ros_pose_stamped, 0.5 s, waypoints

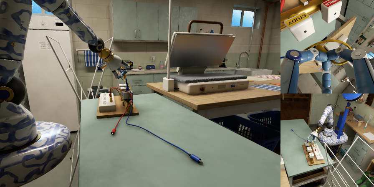R 525 336 199, 63 49 -60, 45 41 80, 1, tips 0 -8 130, 8 2 134, -9 2 133. Base. Camera 302 -601 298, 32 92 -23, 94 -33 -1
pose: {position: {x: 0.5249, y: 0.3360, z: 0.1988}, orientation: {x: 0.374, y: 0.813, z: 0.395, w: 0.206}}
gripper: {position: 0.0011}
thumb: {thumb_x: 0.0000, thumb_y: -0.0081, thumb_z: 0.1304}
index: {index_x: 0.0084, index_y: 0.0020, index_z: 0.1336}
middle: {middle_x: -0.0085, middle_y: 0.0025, middle_z: 0.1333}
base: {forward: 0.0000, left: 0.0000, turn_left: 0.000}

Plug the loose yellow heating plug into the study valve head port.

pose: {position: {x: 0.5249, y: 0.3363, z: 0.1845}, orientation: {x: 0.383, y: 0.806, z: 0.407, w: 0.198}}
gripper: {position: 0.0000}
thumb: {thumb_x: 0.0000, thumb_y: -0.0051, thumb_z: 0.1294}
index: {index_x: -0.0026, index_y: -0.0010, index_z: 0.1266}
middle: {middle_x: 0.0025, middle_y: -0.0013, middle_z: 0.1265}
